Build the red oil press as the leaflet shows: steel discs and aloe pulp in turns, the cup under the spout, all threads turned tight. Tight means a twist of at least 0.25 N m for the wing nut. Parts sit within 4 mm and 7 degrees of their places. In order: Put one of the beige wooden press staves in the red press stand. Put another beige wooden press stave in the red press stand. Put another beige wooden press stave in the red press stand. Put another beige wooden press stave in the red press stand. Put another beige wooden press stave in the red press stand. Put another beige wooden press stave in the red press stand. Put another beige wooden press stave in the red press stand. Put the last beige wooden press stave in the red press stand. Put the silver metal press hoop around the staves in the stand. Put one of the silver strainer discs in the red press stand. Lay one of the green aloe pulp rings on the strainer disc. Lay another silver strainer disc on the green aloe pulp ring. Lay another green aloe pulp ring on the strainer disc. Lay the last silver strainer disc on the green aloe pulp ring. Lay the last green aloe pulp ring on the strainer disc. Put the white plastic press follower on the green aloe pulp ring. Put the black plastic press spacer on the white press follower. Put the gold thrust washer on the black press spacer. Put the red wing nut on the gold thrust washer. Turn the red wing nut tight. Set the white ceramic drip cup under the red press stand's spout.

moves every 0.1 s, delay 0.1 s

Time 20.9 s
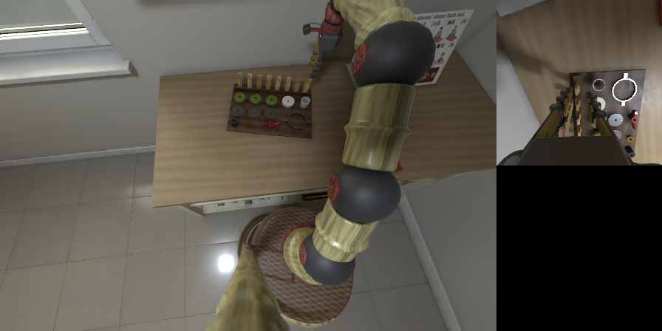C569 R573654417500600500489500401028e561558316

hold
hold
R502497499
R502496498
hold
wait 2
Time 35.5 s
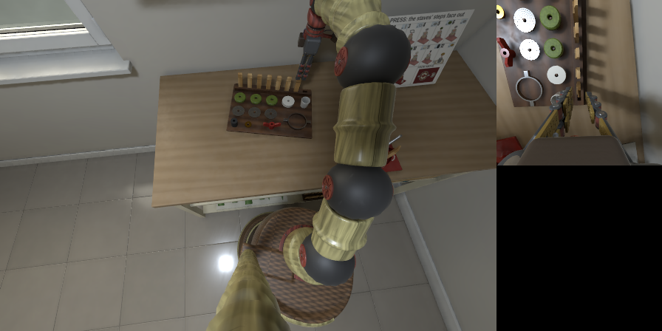C569 R562660420501600499510501600028e556561319

R501516499
R501514499501501501500
R501509499
R500503498
hold
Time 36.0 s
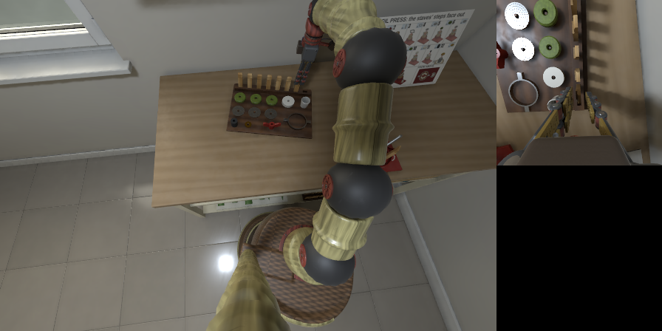C569 R562667420500600500511500599028e556563320

hold
R501498499500500500472
hold
hold
hold
hold
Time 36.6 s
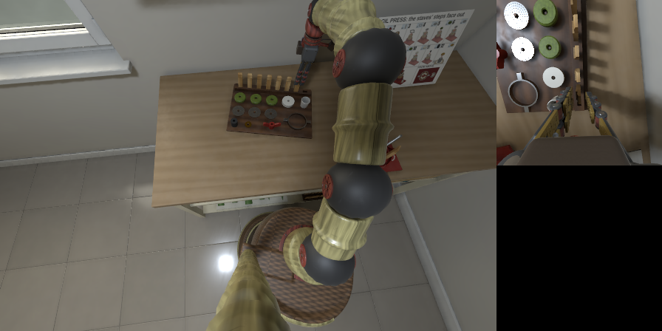C569 R562667420500600500511500599028e556564320

hold
hold
hold
hold
hold
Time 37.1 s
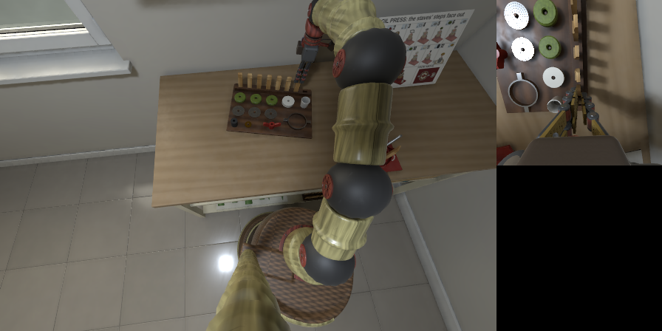C569 R562667420500600500511500599007e556564320

hold
hold
hold
hold
R501493498
R501487498
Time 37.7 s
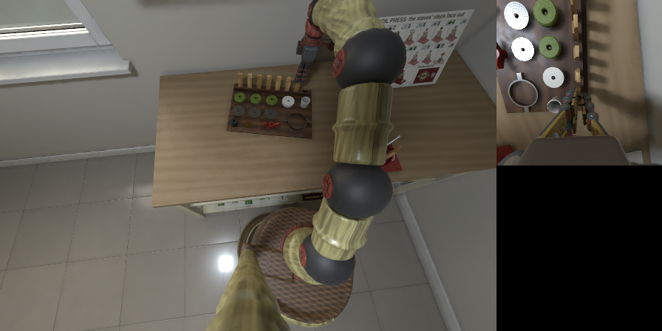C569 R562667420500600500511500599006e556563320

R501479498500501500500
R503475496500504500500
R509476490500513500500
R515481483500522500500
R519485478500529501500
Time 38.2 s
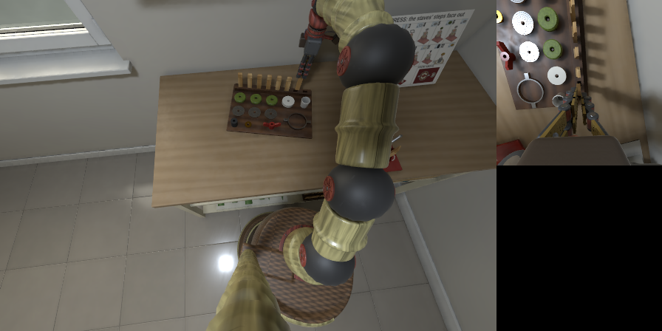C569 R564657417500600500523500597006e558558315

R520485477500531501500
R520486477499532500500
R521487477499532500500
R521487477499532500500
R521486476500532500500
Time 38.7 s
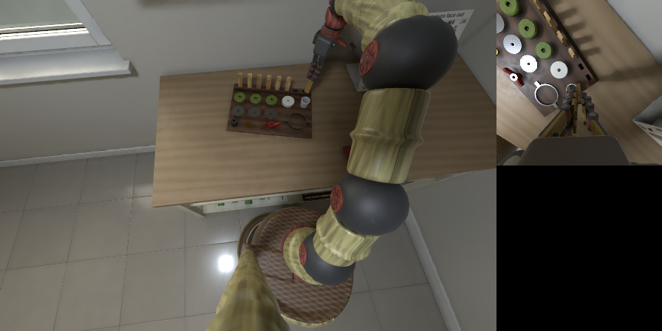C569 R574651406500600500571500570006e561550306

R521486476500533500500
R520486476499533500500
R521487477499532500500
R521487477499532500500
R521487476500532500500
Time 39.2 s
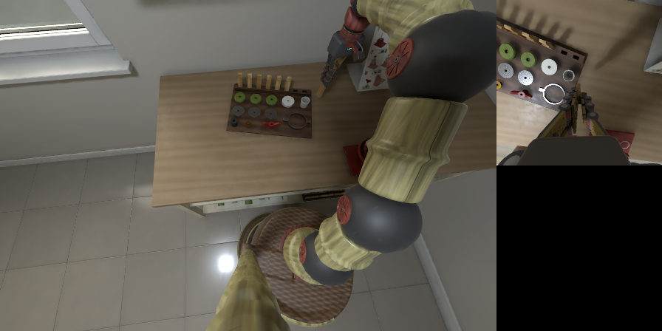C569 R583645396500600500597500525006e564544298

R520486476500532500500
R520486476499532500500
R520487477499532500500
R521487478500533500500
R521487477500533500500
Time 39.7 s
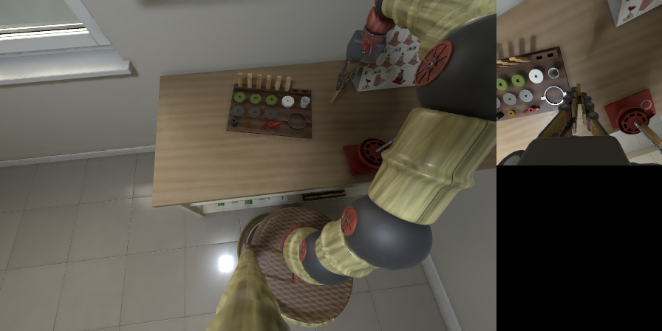C569 R593639385500600500595500468006e566539288

R521486476500532500500
R520486476499532500500
R520487476499532500500
R520486477499532500500
R520487477500532500500
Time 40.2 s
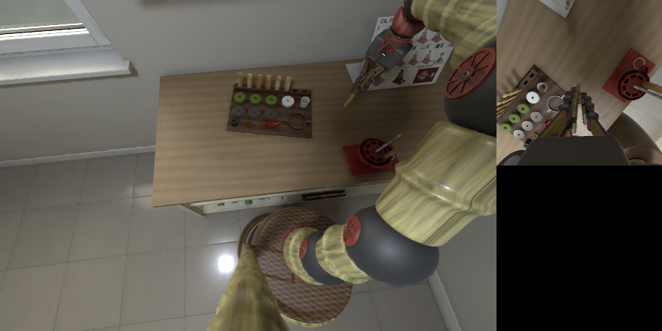C569 R603633373500600500561500421006e568535279

R520486477500532500500
R520487476500532500500
R520487476499533500500
R520487477499533500500
R520487478500532500500
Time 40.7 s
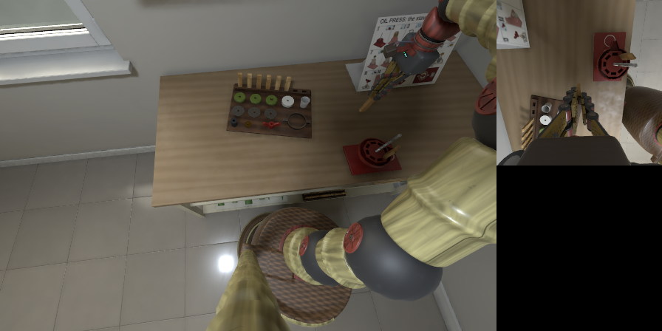C569 R614627362500600500507500400006e569531271

R520487477500532500500
R520487476499532500500
R520487476499532500500
R520487477500532499500
R519487477500532499500
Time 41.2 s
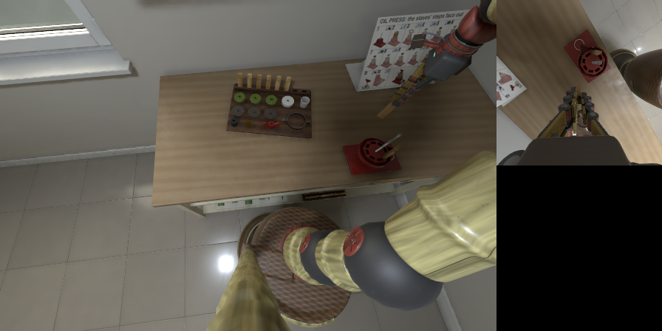C569 R624621350499600500452500413006e569529265

R519487477499532500500
R519489477499532500500
R520493477500532500500
R519501477500532500500
R517510478500530500500
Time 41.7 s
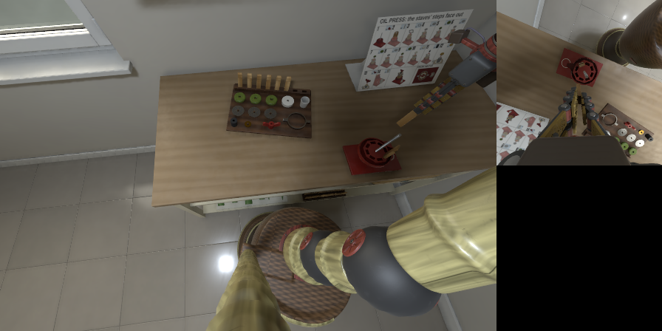C569 R635617338499600501409500459006e570528259

R513524483499523499500
R509534489499515499500
R503540494500507500500
R500540497
R499538498
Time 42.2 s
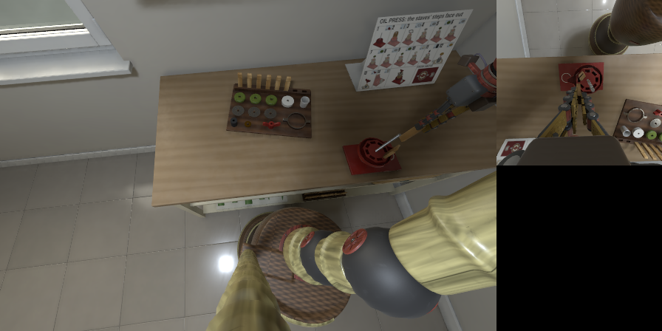C569 R641630332499600500401499488006e573530260

R499534499500500499500
R498525499
R498515499
R498505499
R499500499
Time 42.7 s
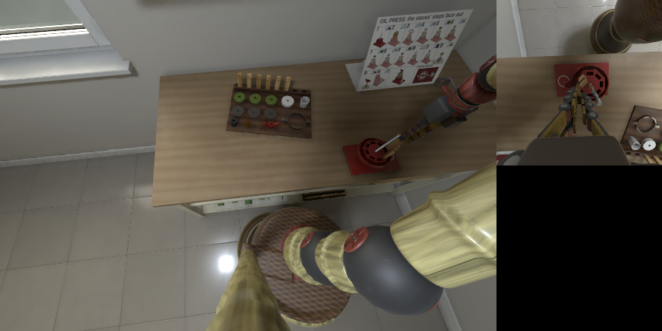C569 R640647332500600500401500488006e576532263

Re502496503
hold
hold
R499502499
R498506499
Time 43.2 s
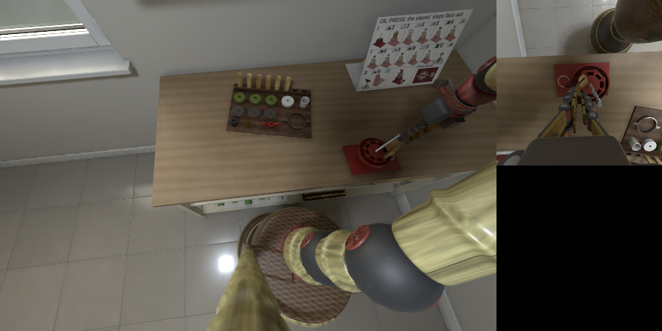C569 R641647332500600500401500488006e576532264

R498509499
R499509499
R499508499
R499508499
R499508499
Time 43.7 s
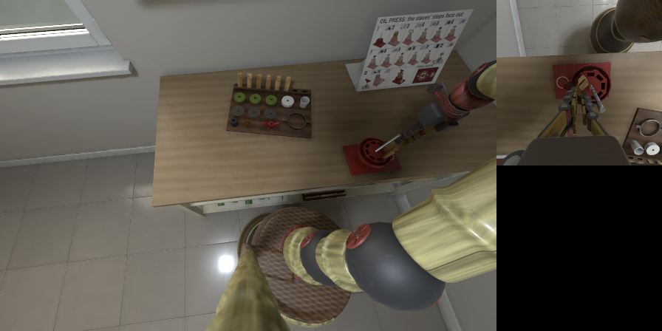C569 R640652332500600500401500488006e578533265

R499507499
R499503499
hold
hold
R499501499500500500510
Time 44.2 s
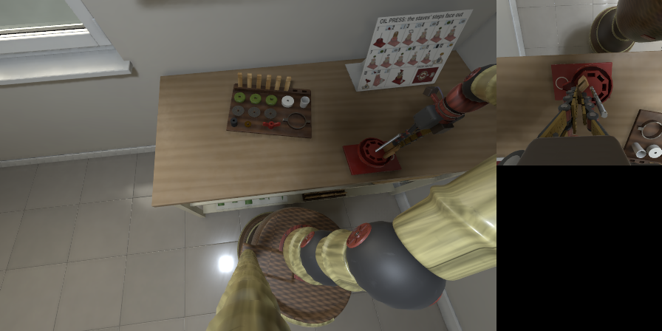C569 R641654332500600500401500488006e578533266

R499501499500500500509
hold
hold
hold
hold
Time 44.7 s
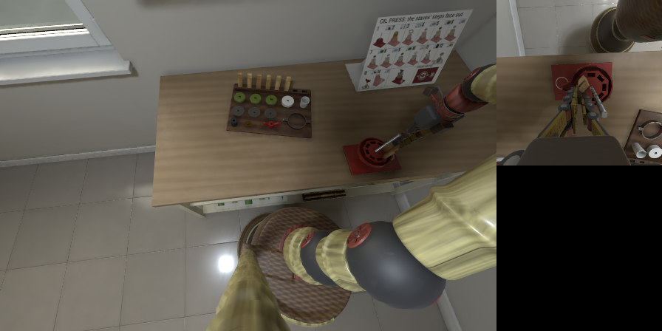C569 R641654332500600500401500488009e579534266

hold
hold
hold
hold
hold
